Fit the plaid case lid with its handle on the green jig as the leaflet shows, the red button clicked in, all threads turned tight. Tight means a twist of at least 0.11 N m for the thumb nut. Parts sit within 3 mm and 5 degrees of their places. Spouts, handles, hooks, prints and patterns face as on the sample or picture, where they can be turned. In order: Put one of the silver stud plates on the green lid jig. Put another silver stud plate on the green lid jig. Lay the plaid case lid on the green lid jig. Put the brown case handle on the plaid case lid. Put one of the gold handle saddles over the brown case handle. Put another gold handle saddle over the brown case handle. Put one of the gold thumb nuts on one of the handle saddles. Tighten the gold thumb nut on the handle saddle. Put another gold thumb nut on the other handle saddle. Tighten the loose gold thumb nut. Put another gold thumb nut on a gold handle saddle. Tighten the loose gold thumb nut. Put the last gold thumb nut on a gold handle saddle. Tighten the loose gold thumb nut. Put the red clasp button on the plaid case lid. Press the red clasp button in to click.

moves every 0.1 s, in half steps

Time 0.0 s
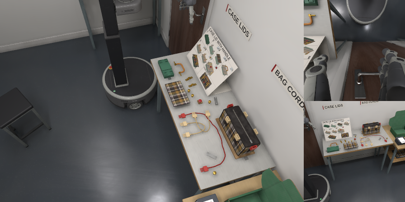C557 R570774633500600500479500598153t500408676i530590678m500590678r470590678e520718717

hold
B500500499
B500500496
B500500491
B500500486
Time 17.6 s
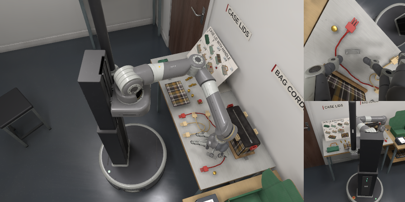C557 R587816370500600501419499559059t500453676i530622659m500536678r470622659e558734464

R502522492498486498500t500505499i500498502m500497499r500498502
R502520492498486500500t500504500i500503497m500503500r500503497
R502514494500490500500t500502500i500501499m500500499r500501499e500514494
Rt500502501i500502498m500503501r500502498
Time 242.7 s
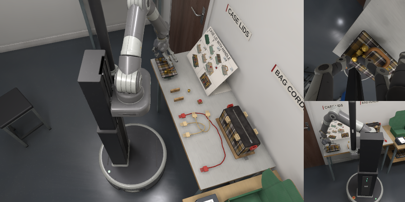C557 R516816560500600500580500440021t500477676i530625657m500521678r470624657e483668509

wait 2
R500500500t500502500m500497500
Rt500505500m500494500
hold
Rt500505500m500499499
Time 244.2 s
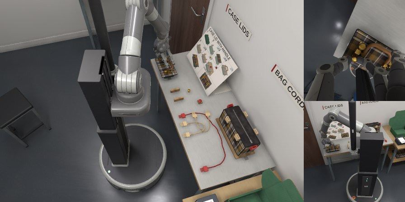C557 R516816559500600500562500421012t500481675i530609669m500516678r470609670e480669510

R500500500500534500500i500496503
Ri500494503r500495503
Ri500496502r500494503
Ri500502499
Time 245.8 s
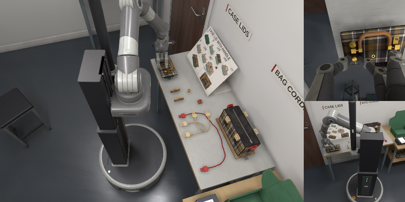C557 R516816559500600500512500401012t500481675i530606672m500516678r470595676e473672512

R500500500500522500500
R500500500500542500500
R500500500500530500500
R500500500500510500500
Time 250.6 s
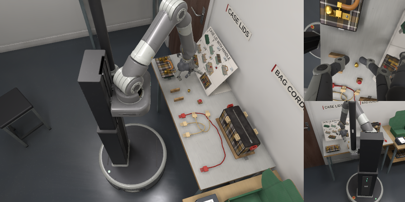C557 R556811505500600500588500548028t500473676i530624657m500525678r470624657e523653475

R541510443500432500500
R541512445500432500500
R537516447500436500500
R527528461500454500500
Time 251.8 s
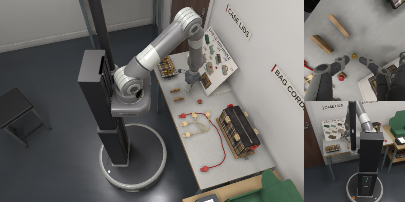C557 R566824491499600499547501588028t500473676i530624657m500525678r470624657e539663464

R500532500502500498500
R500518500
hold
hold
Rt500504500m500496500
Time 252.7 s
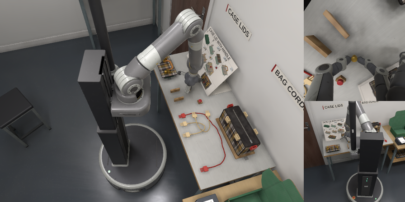C557 R566827491500600500547500588017t500478676i530624657m500519678r470624657e541666466

Rt500504500m500495500
Rt500501500m500497499
Rt500504498i500497503m500492496r500497503
Rt500508497i500494505m500487494r500493506
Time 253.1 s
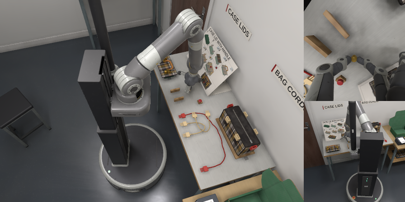C557 R566827491500600500547500588014t500479676i530623658m500516678r470623658e541666466

Rt500509496i500493506m500486494r500493506
Rt500510497i500492506r500492506
Ri500492506r500492506
Rt500509497i500492506r500492506
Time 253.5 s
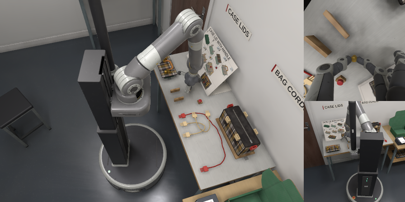C557 R566827491500600500547500588013t500480676i530614665m500516677r470613666e541666466

Ri500492505r500492505
Ri500492505r500493505
R500498500i500492505r500494503
R500486500i500492505r500496503
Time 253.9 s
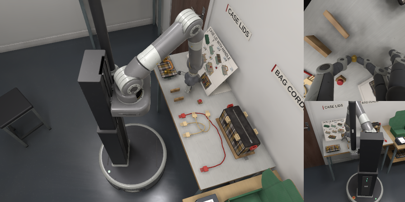C557 R566827491500600500547500588013t500480676i530605671m500516677r470606672e541666466

R500474500i500491504r500499501
R500466500i500494503r500498501
R498466500i500495502m500487495r500503498
R498478500
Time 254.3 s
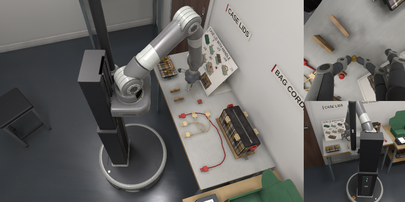C557 R566820491501600500547499588013t500480676i530596676m500516677r470605672e538661463

Rr500500499
R502500500r500499500
Rr500497501
R498498502500498500500r500495503
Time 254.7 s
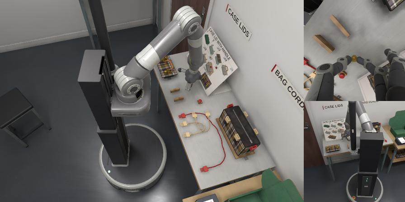C557 R566820491500600500547500588013t500480676i530595676m500516677r470603672e538660463

R488494516500484500500
R479488532500466500500r500495503
R467484549500450500500
R459480557500438500500r500499500
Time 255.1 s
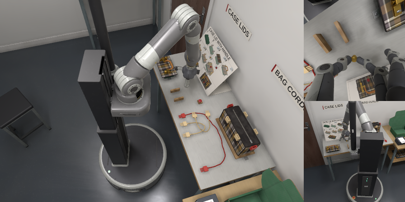C557 R560817500500600501519499598013t500480676i530595676m500516677r470598675e536659465

R457480561498434500500
R457480563498434500500
R457482563500434500500r500498501
R457484561500434502500
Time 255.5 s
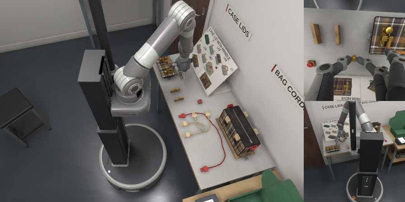C557 R550813513500600500468500595013t500480676i530595676m500516677r470597675e532657469

R457484561500434502500
R457486563500436500500
R457488561502436500500
R459488557502438500500
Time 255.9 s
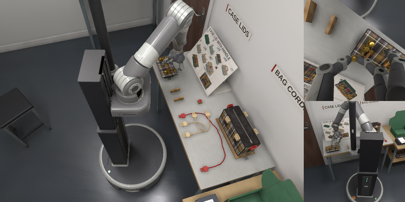C557 R541810527500600500426500567013t500480676i530595676m500516677r470596676e531659472

R471490545500452500500
R479494532500468500500
R488498516500484502500
hold
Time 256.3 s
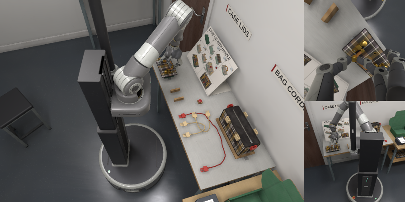C557 R537809533500600500413500550013t500480676i530595676m500516677r470596676e530660475

R500500498502500500500
hold
R500498500500500500500
hold
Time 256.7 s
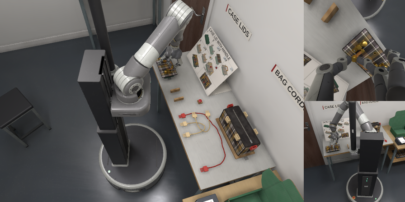C557 R537809533500600500413500549013t500480676i530595676m500516677r470596676e531660474

R500500500
hold
hold
R496516492
R492530484
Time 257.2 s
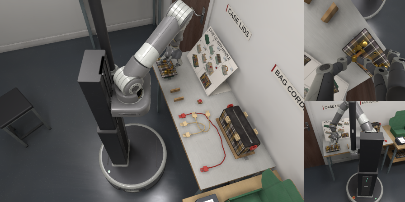C557 R537810532500600500413500550013t500480676i530595676m500516677r470596676e531661475

R492530488t500510496m500488496r500499500
R498520496
R500514498
R500510498
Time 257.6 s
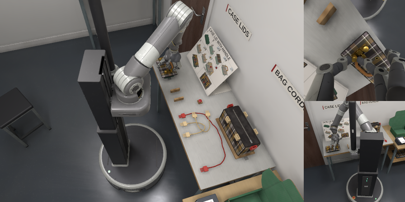C557 R536815531500600500413500550013t500480675i530595676m500517678r470595676e531663477

R500506500
hold
hold
R500500500500544500500
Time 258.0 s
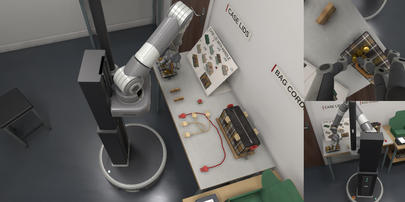C557 R536816531500600500416500554013t500481675i530595676m500517678r470595676e531664477

R500500500500590500500
R500500500500604500500
R500500500500604500500
R500500500500604500500
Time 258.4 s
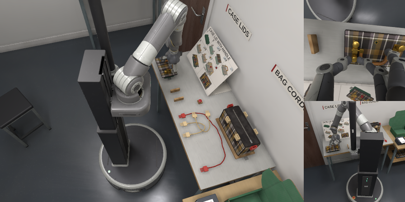C557 R536816531500600500479500598013t500481675i530595676m500517678r470595676e525661482

R500500500500604500500
R498500500498604500500
R498500500500596500500
R500500502500558500500
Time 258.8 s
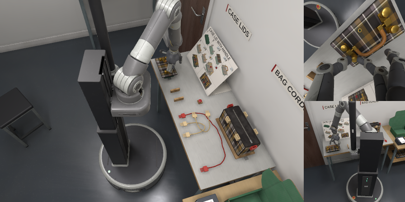C557 R536816531500600500551500586013t500481675i530595676m500517678r470595676e518660487

R500500502500518500500
hold
hold
R498498500500498500500t500504499m500493498
R498496500t500499500m500499500
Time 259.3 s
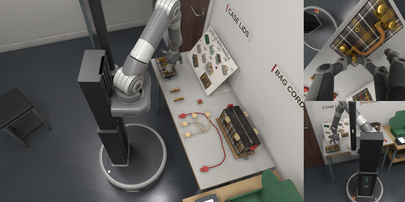C557 R536816531500600500554500584014t500480675i530595676m500517678r470595676e517660487

R498494500t500498500m500501500
R500494500500492500500t500498500m500502500
R500496500500458500500
R500498498500420500500
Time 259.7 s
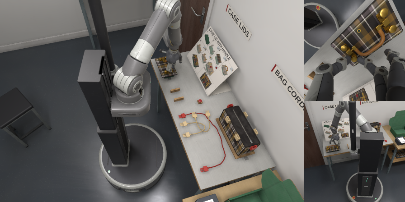C557 R535815531500600500541500591018t500478676i530595676m500519679r470595676e518659486

R502500498500404500500i500513493m500502500r500513493
R500500498500402500500i500517491r500517491
R500500500500402500500t500499500i500517490r500519488
R500500500500402500500i500515490r500516489
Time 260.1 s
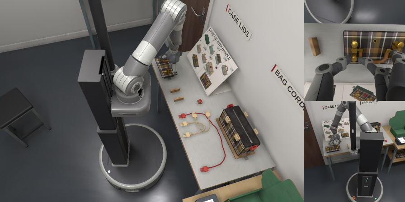C557 R535815531500600500467500595020t500478676i530611668m500521679r470611668e525661481

R500500498500402500500i500513490r500513490
R500500498500402500500
R500500500500402500500i500505496r500504496
R500500500500404500500i500503498
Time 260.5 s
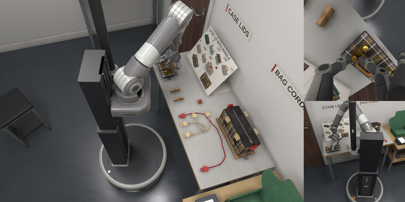C557 R536815531500600500411500545021t500477676i530623658m500521679r470623658e532663476

R500502500500404500500
R500500500500402500500
R500500500500402500500i500501499
R500500500500402500500
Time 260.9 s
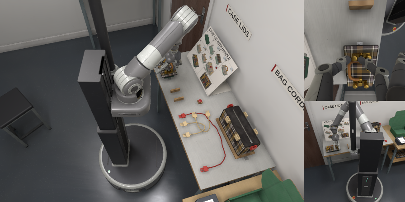C557 R536815531500600500404500471021t500477676i530623658m500521679r470624657e537666472

R500502500500402500500
R500504500500410500500
R500504498500446500500
R500500500500482500500
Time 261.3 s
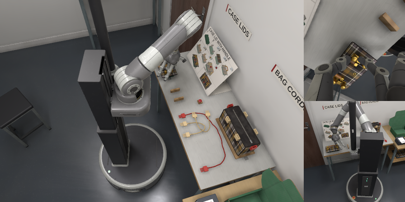C557 R536816531500600500439500421021t500477676i530623658m500521679r470624657e541669469

hold
hold
Rt500504500m500495499
Rm500494499
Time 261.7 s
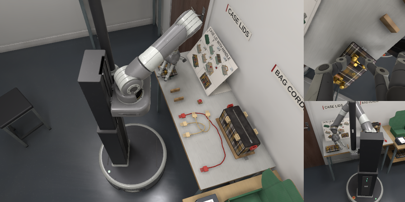C557 R536816531500600500439500420019t500478676i530623658m500520678r470624657e541669469

Rt500504500
Rt500501500m500500499
Rt500502499i500500499m500495498r500499501
Rt500505498i500497503m500490496r500495504
Ri500493506r500493506
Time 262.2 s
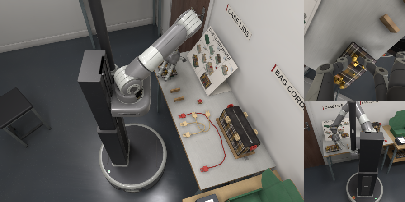C557 R536816531500600500439500421014t500480675i530620661m500517678r470621659e541669469

Ri500492506m500491497r500492506
R500500500500508500500i500491507r500492506
R500500500500544500500i500493505r500492506e476484518
R500500500500582500500i500494504r500492505
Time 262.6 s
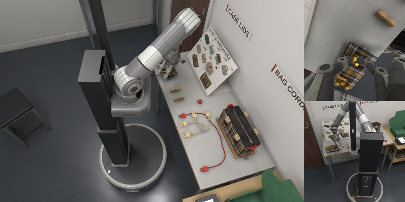C557 R536816531500600500422500437014t500480675i530610669m500517678r470612667e539668471

R500498500500600500500r500492505
R500498500500604500500i500496502r500492505
R500500500500606500500i500496502r500492505
R500500500500606500500i500495502r500492504
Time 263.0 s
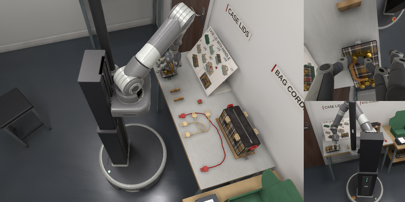C557 R536816531500600500401500513014t500480675i530604672m500517678r470602673e533664476

R500498500500606500500i500495503r500491504
R500498498500608500500i500494503
R498500498500608500500
R498500500500608500500e463488529
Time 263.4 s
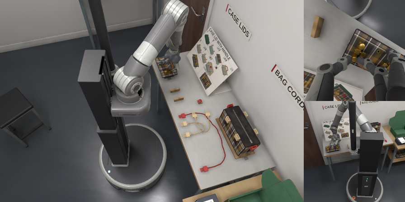C557 R536816531500600500443500582014t500480675i530598675m500517678r470595676e527662481

R498498500500608500500t500505498i500497501
R500500500500608500500
R500500498500606500500i500497501
R500498498500606500500
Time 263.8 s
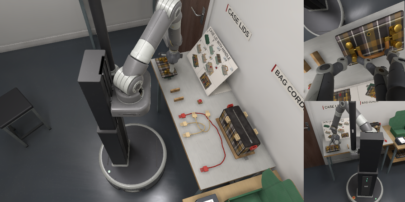C557 R536816531500600500523500597013t500480675i530595676m500517678r470595676e519660486

R500498500500608500500
R500500500500608500500
R500500500500606500500
R498498500500606500500
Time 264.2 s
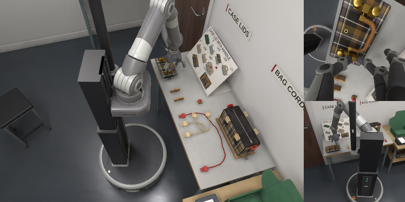C557 R536816531500600500588500548013t500481675i530594676m500517678r470595676e511659491

R498498500500606500500
R498500500500608500500
R500500500500608500500
R500500500500606500500
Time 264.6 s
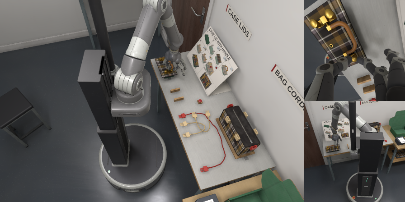C557 R536816531499600500597501476013t500481675i530594676m500517678r470595676e503660496

R498500500500606498500
R498500500500608498500
R498500500500608500500
R500500500500606500500
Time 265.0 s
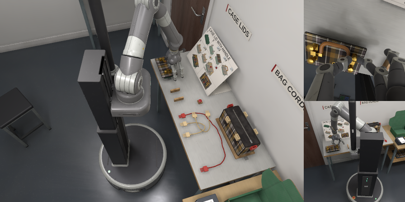C557 R536816530500600500538500408013t500481675i530594676m500517678r470595676e494662501

R500500500500606500500
R498500500500608500500
R498500500500608500500
R500500500498604500500
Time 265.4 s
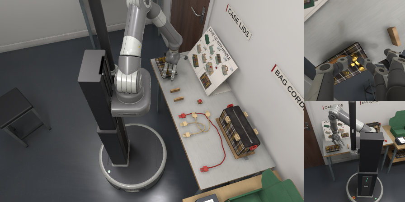C557 R536816530500600500457500410013t500481675i530594676m500517678r470595676e484666507

R500500500498570500500
R500500500500524498500
R500500500
hold
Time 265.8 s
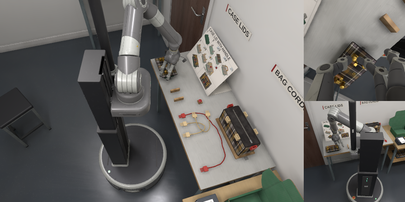C557 R536815531500600500439500421013t500481675i530594676m500517678r470595676e479668509

Rt500503499m500493498
Rt500501500m500497499
R500498500t500499500m500501500
Rt500498500m500502500
Rt500498500m500502500
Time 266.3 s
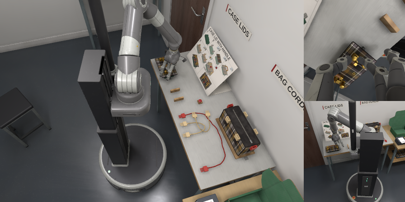C557 R536815531500600500440500420017t500479675i530594676m500519678r470595676e479668509

Rt500498500
Rt500499500i500502499m500501500r500502499
Rt500499500i500514493m500501500r500513494
R500498500500498500500t500499501i500517491r500517491
R500498498500464500500t500498501i500516490m500501500r500519488
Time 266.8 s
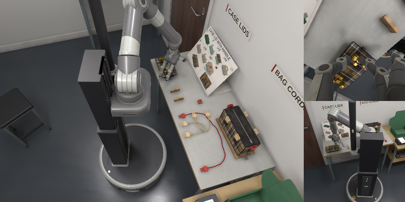C557 R536815531500600500443500418019t500478676i530608669m500520678r470608669e479668509

R500498498500418500500i500516489r500516489
R500500498500396500500t500499500i500513490r500512491
R500500500500392500500i500509493r500508494
R500500500500392500500i500503497
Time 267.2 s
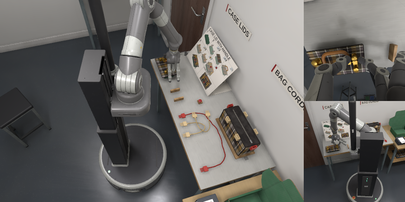C557 R536815531501600500518500402021t500477676i530622660m500521678r470624658e488663504

R500498500500392500500i500504496r500502498
R500498500500394502500
R500498500500394502500i500504496r500501499
R502500500500394500500r500504496
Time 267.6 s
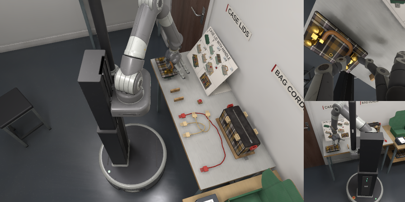C557 R536815531500600500585500448021t500477676i530621660m500521678r470622660e498660499

R500500498500392500500
R500500500500392500500r500504497
R500500500500394500500
R500500498500394500500r500502498
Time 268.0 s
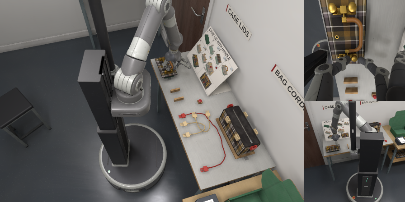C557 R536815531500600500596500529021t500477676i530621660m500521678r470625657e507659494

R500500498500394500500
R500500500498394500500
R500500500498394500500
R500500500500394502500
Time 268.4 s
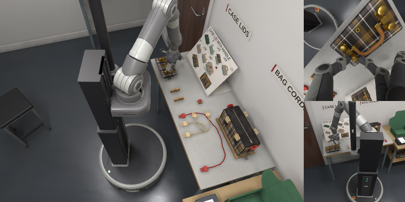C557 R536815531500600500543500590021t500477676i530621660m500521678r470625656e514659489

R500500498500392502500
R500500498500392500500
R500500500500394500500
R500498500500394500500
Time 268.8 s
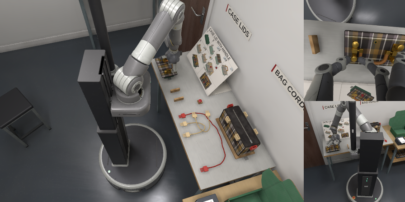C557 R536815531500600500461500592021t500477676i530621660m500521678r470625656e522660483

R500500498500394500500
R500500498500394500500
R500500500500392500500
R500500500500392500500
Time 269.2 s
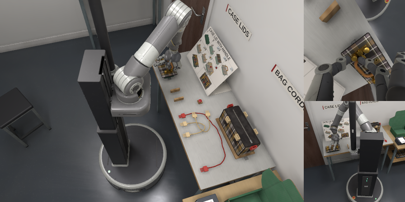C557 R536815531500600500410500543021t500477676i530621660m500521678r470625656e530662478

R500500500500394500500
R500502500500394500500
R500504500500396500500
R500504500500430500500
